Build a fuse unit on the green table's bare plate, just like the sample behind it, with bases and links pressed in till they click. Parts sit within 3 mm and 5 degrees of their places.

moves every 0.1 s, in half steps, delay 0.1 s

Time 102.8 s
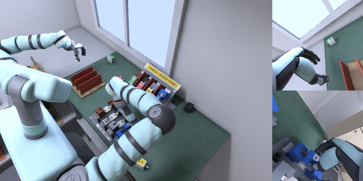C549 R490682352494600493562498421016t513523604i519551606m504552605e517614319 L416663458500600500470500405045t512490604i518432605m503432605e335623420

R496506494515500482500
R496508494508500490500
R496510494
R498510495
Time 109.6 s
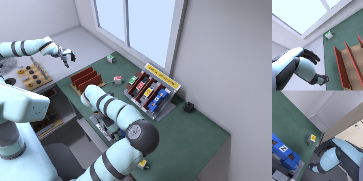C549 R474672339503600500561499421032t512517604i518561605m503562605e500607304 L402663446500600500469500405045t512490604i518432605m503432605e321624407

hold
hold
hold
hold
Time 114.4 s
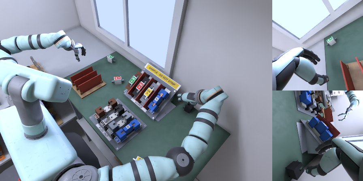C549 R565674382525589538415501553049t512508604i518570605m503571605e533645298 L416663459500600500469500405045t512490604i518432605m503432605e335623421

R518526515505518498500
R508514507503508497500
hold
R496498499
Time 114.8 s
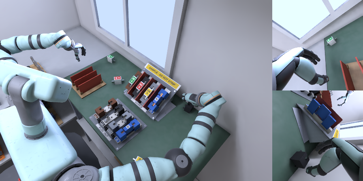C549 R569679385530588537423500563049t512508604i518570605m503571605e533648298 L416663459500600500469500405045t512490604i518432605m503432605e335623421

hold
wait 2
R496496499
hold
hold
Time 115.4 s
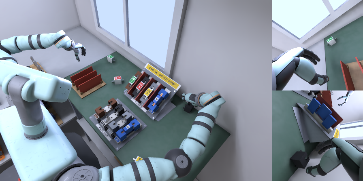C549 R569679385531588537423500563049t512508604i518570605m503571605e533648298 L416663459500600500469500405045t512490604i518432605m503432605e335623421

hold
R500512500
R501530503
R502538505502500501500
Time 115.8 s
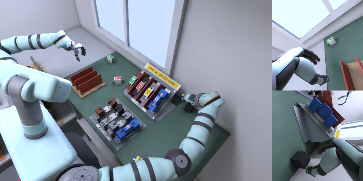C549 R569683386530588537423500563049t512508604i518570605m503571605e532650299 L416663459500600500469500405045t512490604i518432605m503432605e335623421

R504538506
R503530503
R500516500
hold
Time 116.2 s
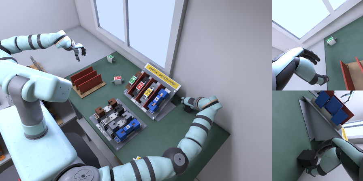C549 R570690387530588537423500563049t512508604i518570605m503571605e531653302 L416663459500600500469500405045t512490604i518432605m503432605e335623421

R497498497
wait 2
R499498497t500504500i500497500m500497500
R501500498t500507500i500495500m500495500
Ri500495500
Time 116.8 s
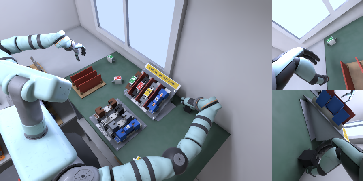C549 R570690387530588537423500563047t512510604i518569605m503569605e531653302 L416663459500600500469500405045t512490604i518432605m503432605e335623421

Rt500505500i500495500m500495500
Rt500504500i500495500m500495500
Rt500503500i500495500m500495500
Rt500503500i500495500m500495500
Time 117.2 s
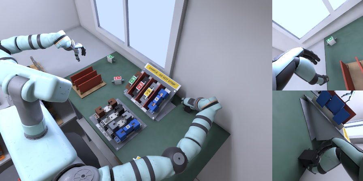C549 R571690388530588537423500563034t512516604i518563605m503563605e531653302 L416663459500600500469500405045t512490604i518432605m503432605e335623421

Rt500504500i500495500m500495500
Rt500499500i500495500m501500500
R499496497i500495500
R499494497t500503500i500499500m500498500
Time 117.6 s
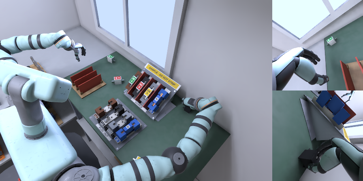C549 R571690388530588537423500563031t512516605i518558605m503561606e531653302 L416663459500600500469500405045t512490604i518432605m503432605e335623421

R497490497t501510498i500498499m500496499
R493490491t501512498i500496498m500495499
R486492485t500506499i500498499m500497499
R478494477500502500500t500503500i500498500m500498500
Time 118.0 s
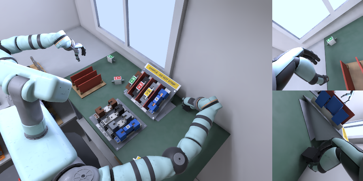C549 R570689387530588537423500563020t513523603i518554604m504558605e532653299 L416663459500600500469500405045t512490604i518432605m503432605e335623421

R473496469500504500500i500498500
R465496460500510500500t500503500m500498500
R457496453502518501500t500504499i500497499
R450498448502522501500t500506498i500496499m500498499
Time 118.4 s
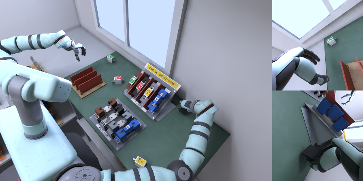C549 R564689380533587535427500568019t513523604i518554605m504556605e535655283 L416663459500600500469500405045t512490604i518432605m503432605e335623421

R449498448499522502500t501507498e499510425
R447496447499522502500t501508498i500495499m500498499
R447498447500522500500
R447498447501524503500t501509498i499493499m500497500
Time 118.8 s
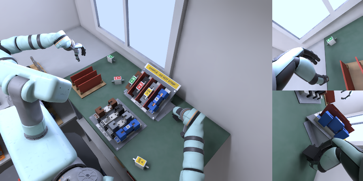C549 R553689368539587529440500580017t513524603i518554604m504555604e534655266 L416663459500600500469500405045t512490604i518432605m503432605e335623421

R449498448501524503500
R455498452499520502500
R463498461499516502500t501511498i500492498m500497500
R473498474500512500500
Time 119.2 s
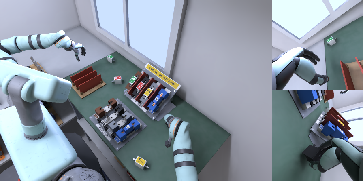C549 R541689357543587522455499589017t513524604i517553605m504554605e531652254 L416663459500600500469500405045t512490604i518432605m503432605e335623421

R481498481500508500500
R491502490
R497504497
R499504497
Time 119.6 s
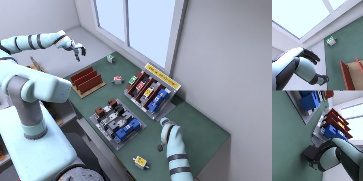C549 R539689354544587521458499591016t513524604i518552605m504554605e531652252 L416663459500600500469500405045t512490604i518432605m503432605e335623421

R499502497
hold
hold
hold
R496496501492500493500
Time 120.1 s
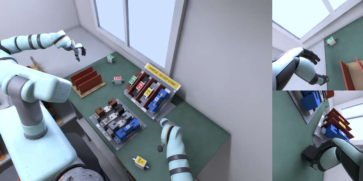C549 R539690354544587521458500591016t513524604i518552605m504554605e531652252 L416663459500600500469500405045t512490604i518432605m503432605e335623421

R492496506486500486500
R488498509481500481500
R488500509479500476500
R488500509478500477500
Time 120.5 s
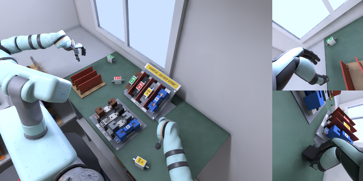C549 R538690355554584511459515590016t513524604i518552605m504553605e533651259 L416663459500600500469500405045t512490604i518432605m503432605e335623421

R489500507480500480500
R492500504486500485500
R496500501494500492500
R498500499497500497500
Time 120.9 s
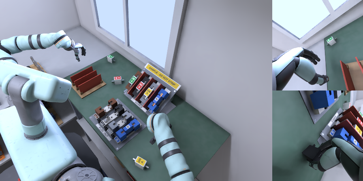C549 R537691357565576501462531587016t513524604i518552605m504554605e534650266 L416663459500600500469500405045t512490604i518432605m503432605e335623421

R499498497t502512496m500499499
hold
hold
Rt501509498i499495499m500499500 L511484504501504498500t500499500i500501500
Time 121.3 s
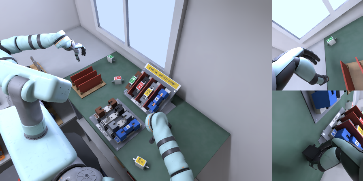C549 R537691357565576500462532587016t513524604i518553605m504554605e534650266 L416663459500600500469500405045t512490604i518432605m503432605e335623421

Rt500503499i500498499 L525474513501506498500m500501500
Rt500499500i500501500m500501500 L544484526501510498500
R498498499t500499500 L560498540503514499500
R496498501t500498500i500502500m500502500 L569510552504516499500
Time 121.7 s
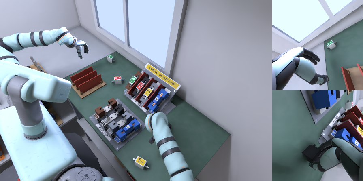C549 R536691357565576500462532587019t513523604i518554605m504554605e534650267 L423660463501600500464501407043t512489604i518433605m503433605e343618425

Rt500498500i500502500m500503500 L573518562504518499500
R496496501t500494500i500507500m500506500 L571524568504518501500
R496496501t500489500i500512500m500511500 L569530569504516501500e588486527
R496498501t500487500i500515500m500514500 L564536570502514501500
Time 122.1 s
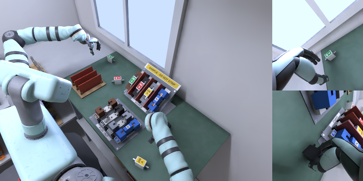C549 R536691357565576500462532587027t513519604i518558605m504559605e535650267 L439665478500600502452501412043t512489604i518433605m503433605e360614431

R497498501 L559540568500512500500
R497496503 L548546557499512497500
R495494502 L535548544499510497500
R495492502 L520544528501506498500
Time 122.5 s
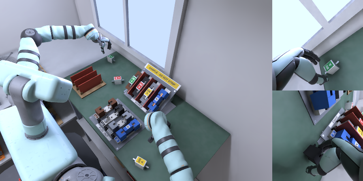C549 R535691358565576500462532587050t513508604i518571605m504571605e535650268 L451675491499600500444500417043t512489604i518433605m503433605e375618436

R497488501 L508536513
R498478499 L503520503
R499470497e501482503
R499464497e501478503
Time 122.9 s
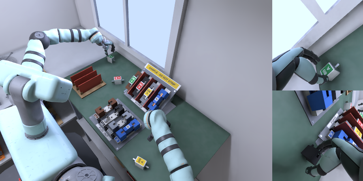C549 R535688359565576500462532587051t513507604i518571605m504571605e535648269 L453682495500600500442500418043t512489604i518433605m503433605e378621437

R499458497499498502500
R500460500499484504500
R501466503495470507500
R501474503490458509500
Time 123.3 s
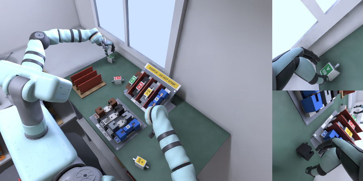C549 R535680359563577505455532583051t513507604i518571605m504571605e535643268 L453682495500600500442500418043t512489604i518433605m503433605e378621437

R501482503488452509500
R503488503490450511500
R503494503488452515500
R504496501490454518500
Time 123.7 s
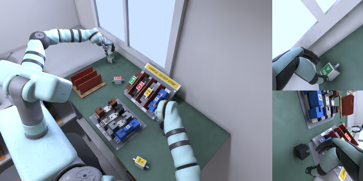C549 R535677360552583519426533558051t513507604i518571605m504571605e535642270 L453682495500600500442500418043t512489604i518433605m503433605e378621437

R504498499489454519500
R504500499489454519500
R505502498491454520500
R503504497489454519500
